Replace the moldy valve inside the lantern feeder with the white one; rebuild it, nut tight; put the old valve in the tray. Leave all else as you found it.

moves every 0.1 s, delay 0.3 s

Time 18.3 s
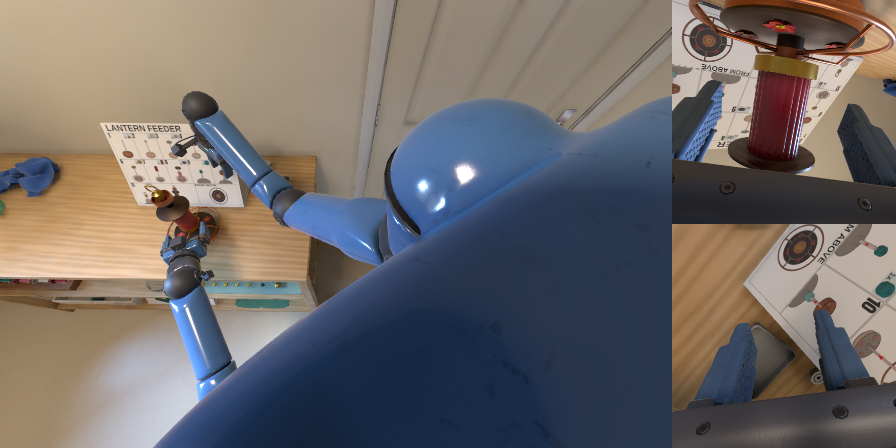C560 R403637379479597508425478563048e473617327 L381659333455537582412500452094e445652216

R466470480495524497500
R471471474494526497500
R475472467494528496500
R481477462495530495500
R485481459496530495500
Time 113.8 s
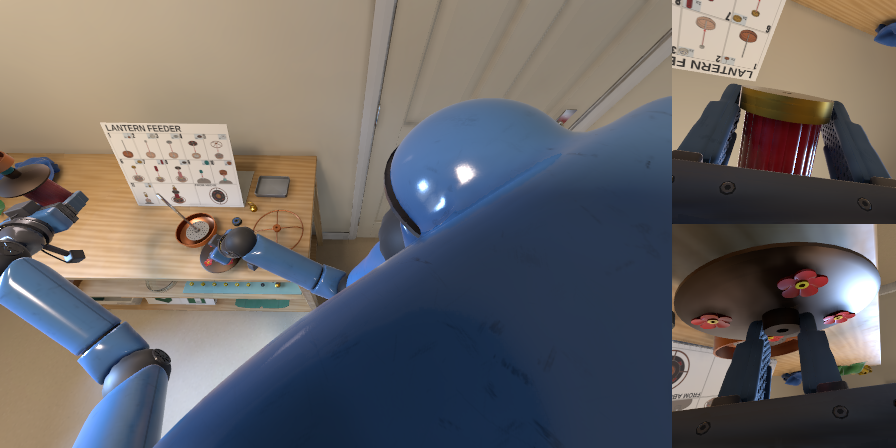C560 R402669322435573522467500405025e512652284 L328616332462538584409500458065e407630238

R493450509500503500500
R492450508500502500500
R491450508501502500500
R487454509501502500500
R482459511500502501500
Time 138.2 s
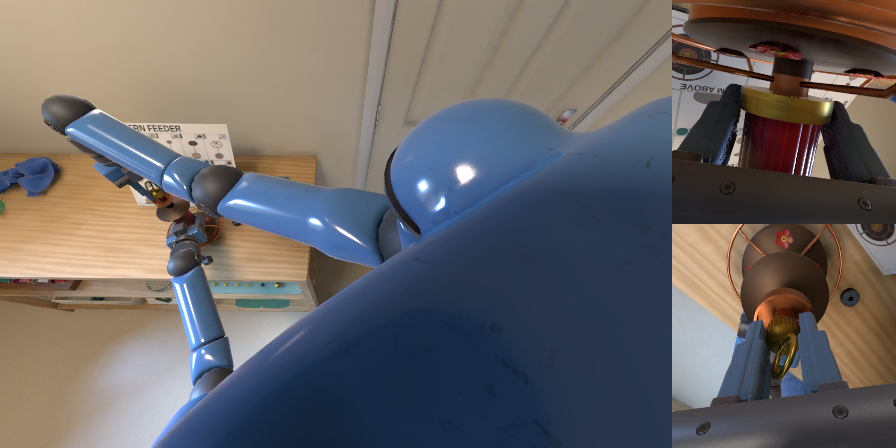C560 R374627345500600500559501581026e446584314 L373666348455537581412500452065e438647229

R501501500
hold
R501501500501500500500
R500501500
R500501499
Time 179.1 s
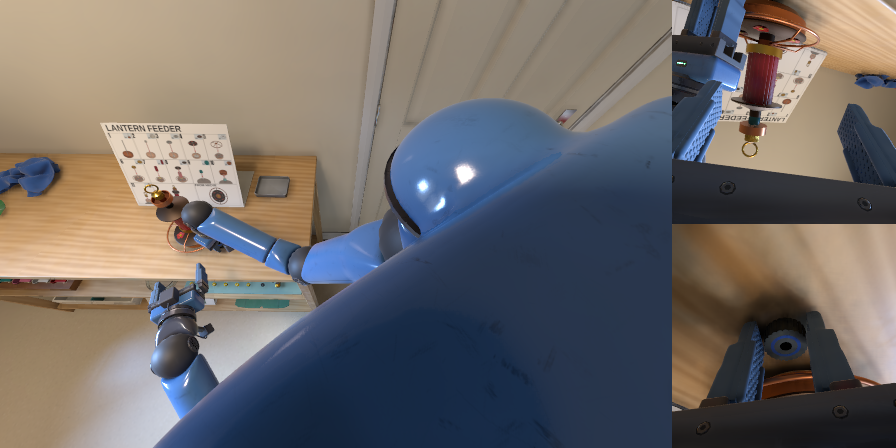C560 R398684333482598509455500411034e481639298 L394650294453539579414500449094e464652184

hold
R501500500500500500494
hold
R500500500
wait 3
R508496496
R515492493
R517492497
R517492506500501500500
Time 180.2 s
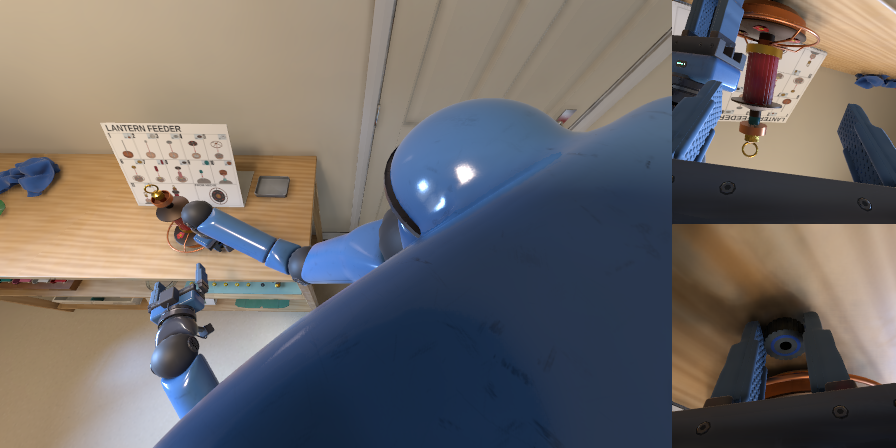C560 R398684333482598509455500411032e481639298 L394650294453539579414500449094e464652184

R520493522500502500500
R523494536500502500500
R523494545500502500500
R523494548500502500500
R523494548
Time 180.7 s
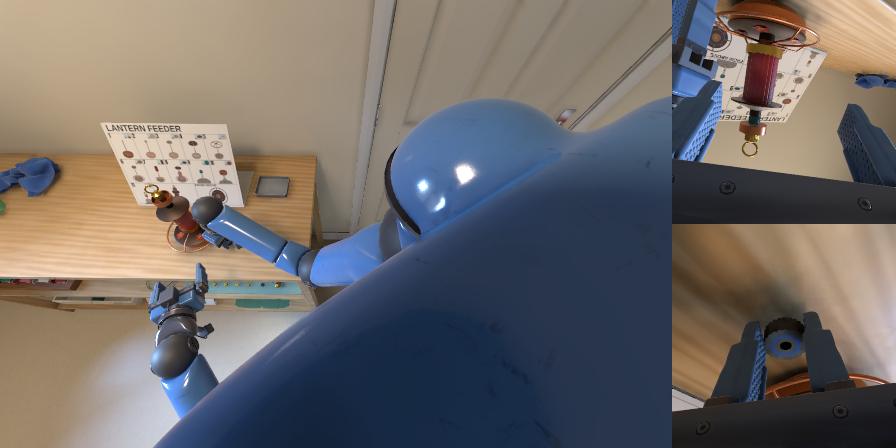C560 R407680336482598509454500411032e488643298 L394650294453539579414500449094e464652185

R522494548
R521491549
R520489549501499500500
R519488549501498500500
R518488549500498500500
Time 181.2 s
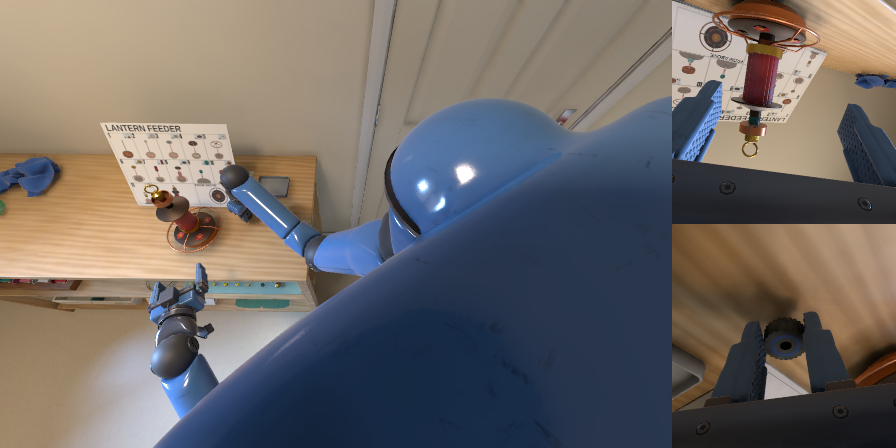C560 R420676362481598509452499412032e491641308 L394650294453539579414500449094e464652184

R518491548
R516494544501499499500
R512499532
R507503518
R503503508
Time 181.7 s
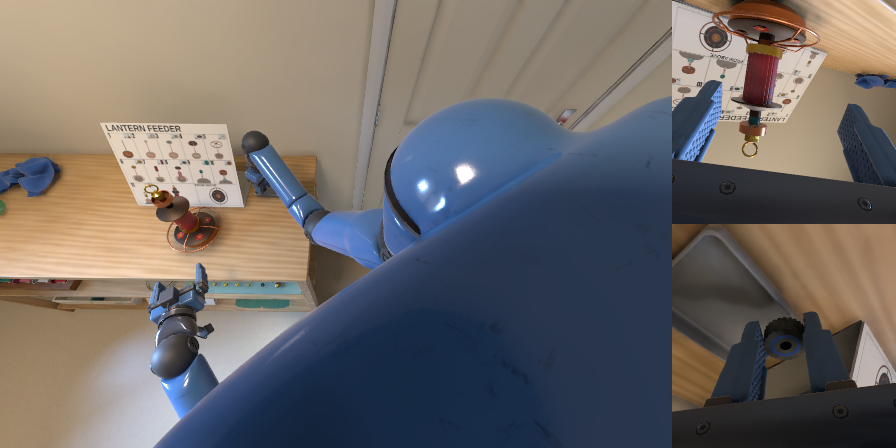C560 R430671389481598509454499411032e491633324 L394650294453539579414500449094e464652184

hold
R500500499
hold
hold
hold
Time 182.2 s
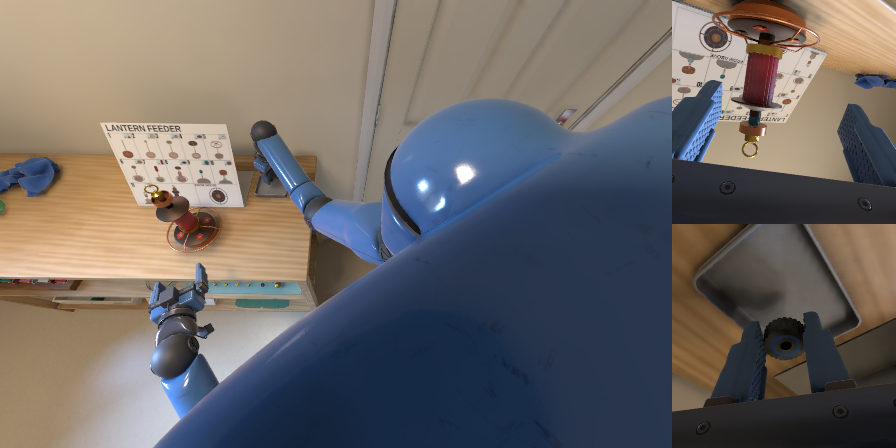C560 R434671399482598510455500411032e491629330 L394650294453539579414500449094e464652184

R500513500
R499525500500499500500
R499526500
R500520500500500501516
R500511499
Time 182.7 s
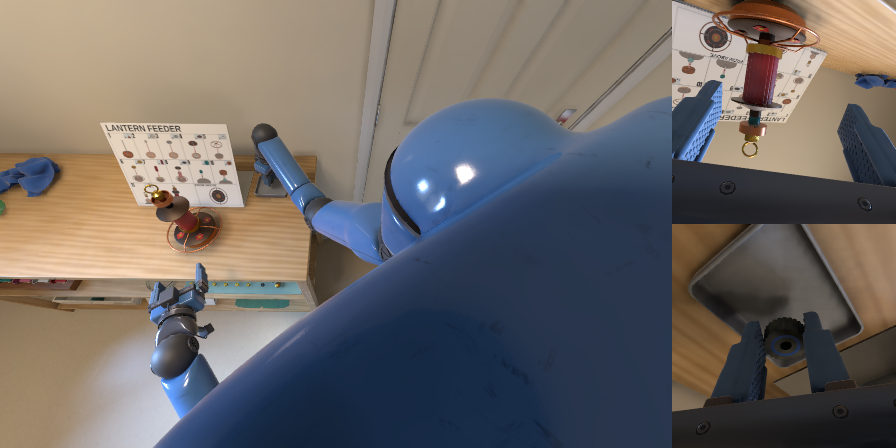C560 R434674399482598510455500411032e491629329 L394650294453539579414500449094e464652184

hold
R500500500
hold
hold
hold
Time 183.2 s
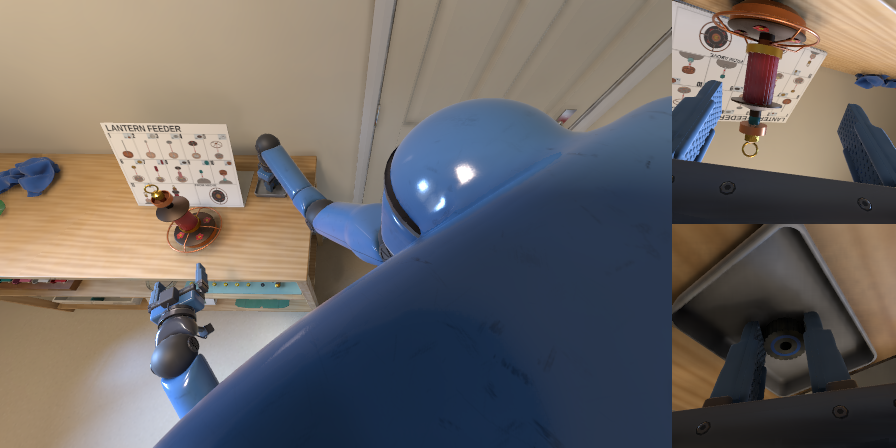C560 R434683399481598509455500411033e491630328 L394650294453539579414500449094e464652184

hold
R502486499
R503471499500500500540
R503458499501502501540
R502450499501504502540
R501456500500503501539
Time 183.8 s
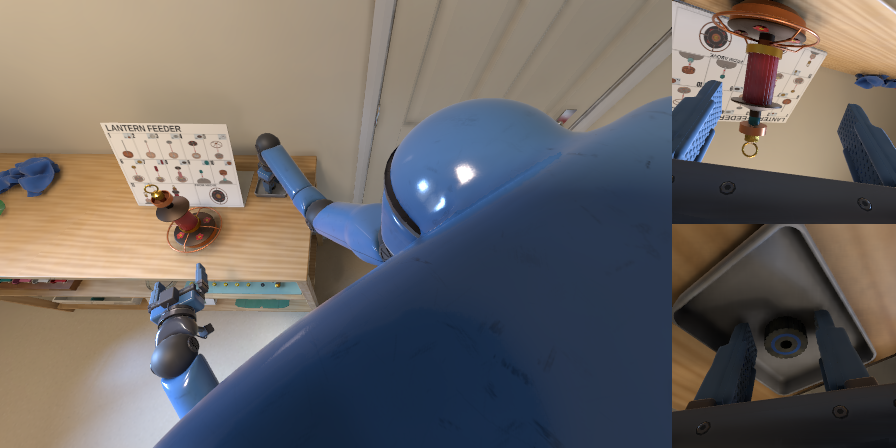C560 R434681399481598509455500411048e492630328 L394650294453539579414500449094e464652184

R501468501500502501500
R501484500
R500496500500500500500
hold
hold
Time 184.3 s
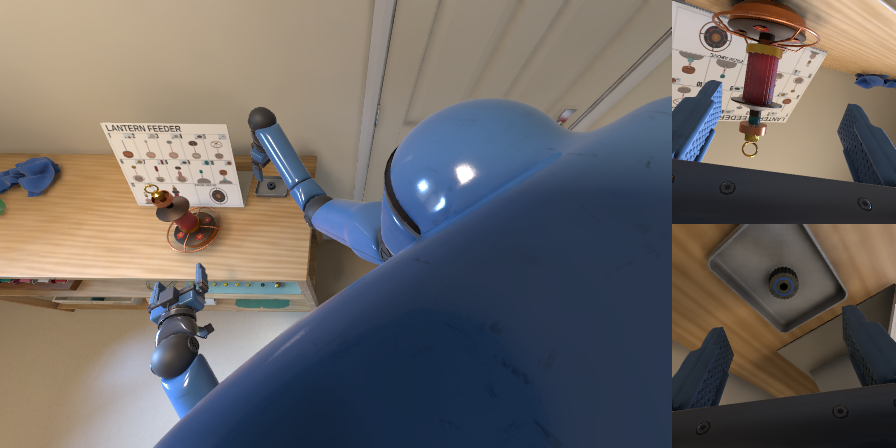C560 R435660399479597511451500413089e491628331 L394650294453539579414500449094e464652184

hold
hold
hold
hold
hold
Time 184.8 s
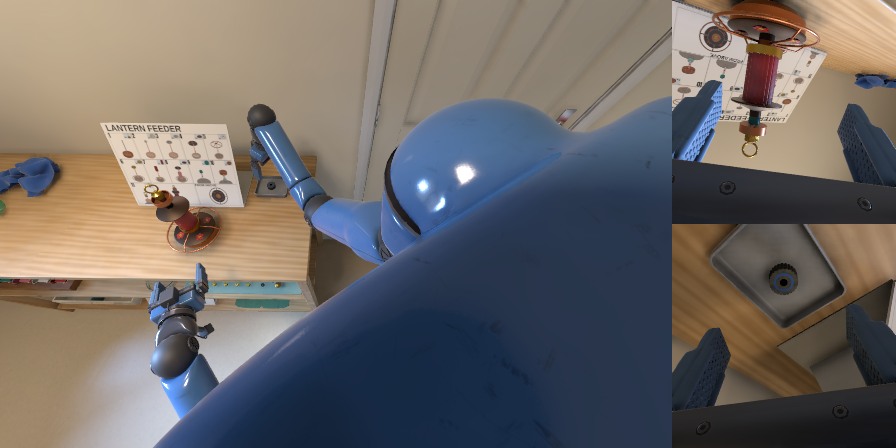C560 R435657398479597512451500413094e491628331 L394650294453539579414500449094e464652184

hold
hold
hold
hold
hold
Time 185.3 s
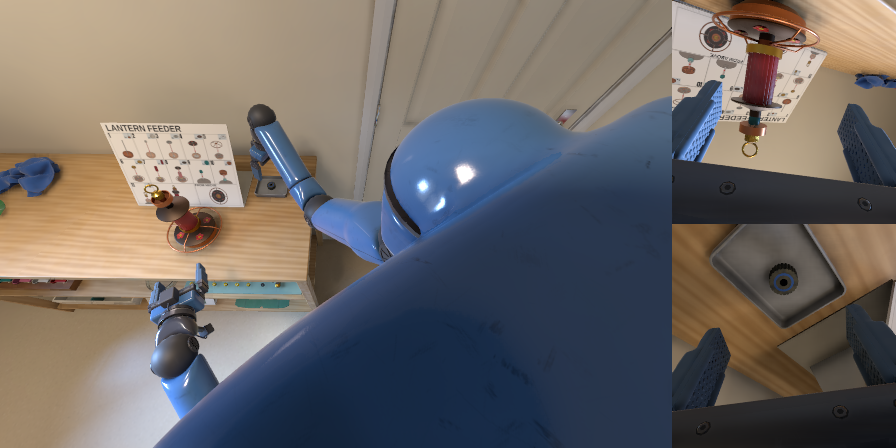C560 R435657399479597512451500413094e491628331 L394650294453539579414500449094e464652184

done
